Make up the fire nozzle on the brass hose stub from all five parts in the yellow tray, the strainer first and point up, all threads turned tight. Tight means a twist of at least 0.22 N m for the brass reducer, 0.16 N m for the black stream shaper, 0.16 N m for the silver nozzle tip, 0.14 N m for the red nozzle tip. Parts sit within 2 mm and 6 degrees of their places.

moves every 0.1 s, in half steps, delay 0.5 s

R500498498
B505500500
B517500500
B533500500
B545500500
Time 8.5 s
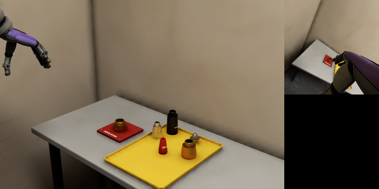C523 R415600538500600500579500561093t515490622i521603619m504605623r487605619l472601598e398560495

B552500500
B551500499
B543500499
R500498496 B529500500
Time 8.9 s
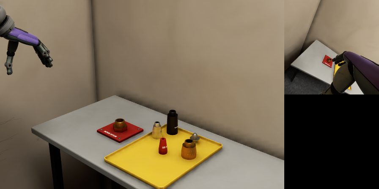C523 R418599540500600500579500561093t515490622i521603619m504605623r487605619l472601598e400560497

hold
hold
hold
hold
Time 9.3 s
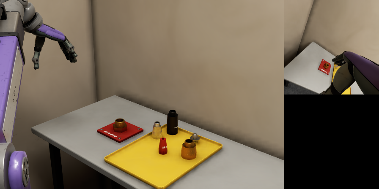C523 R435600553500600500579500561093t515490622i521603619m504605623r487605619l472601598e415560509

hold
R500498498
Ri501500500r500493502l500498501
Ri502500500m501500500r500464501l501481507
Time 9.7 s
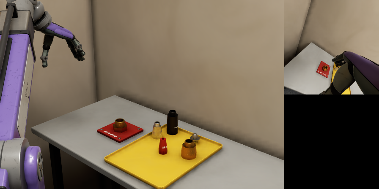C523 R438600556500600500579500561093t515490622i521603619m504605623r487605619l472601598e421560513

Rm502500500r501442485l504457503
Ri502500500m502500500r503438464l509439482
Rr504460461l509450468
Rr503482471l507473470
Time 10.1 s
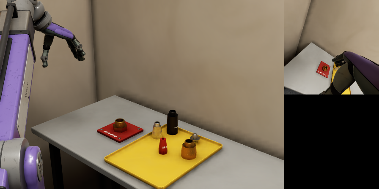C523 R438600556500600500579500561093t515490622i521603619m504605623r487605619l472601598e421560513

Rr501495487l503492483
Rr500498494
R516504498t500504500i500497501m500496500l501499497
R541514496t500507500i500494502m500493500r500500498
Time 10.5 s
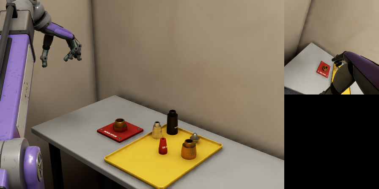C523 R438600556500600500579500561093t515490622i523603619m506605623r488549608l475560603e421560513

R571524493500502500500t500510500i500491503m500490500
R597534492500504500500t500511500i500492502m500489500
R611540491500508500500t500511500i500491502m500489500
R615542491500510500500t500512500i500491501m500489500
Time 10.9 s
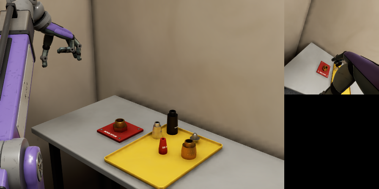C523 R438600556500600500579500561093t515490622i524603619m506605623r491531580l481533572e421560513

R615540491502512498500t500510500i500489501m500489500
R615540491502512498500t500508500i500489500m500488500
R618542490500514498500t500506500i500489500m500488500
R615542491500514498500t500505500i500489500m500489500
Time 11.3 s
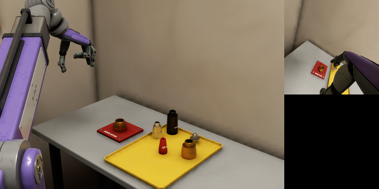C523 R454605555500600500580501560077t515502622i524594622m506593623r491531578l481532571e431564512

R615542491500514498500t500505500i500495500m500495500
R615542491500516498500t500506500i500495500m500496500
R615542491500516498500t500507500i500496500
R613544491500514498500t500501499m500496499
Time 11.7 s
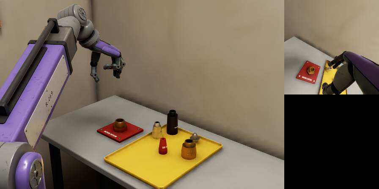C523 R477614554499600500585501553052t515513622i524581623m506579623r491531578l481532571e449571512

R611546491500514498500t501518495i499488498m500489497r500499496l501500497
R611550491502514498500t500502500i499500500m501500500r500500499l501500500
R611552491502512498500t500505500i499498500m500499500
R607558491500512498500t499495502i500506501m500506502r500500502
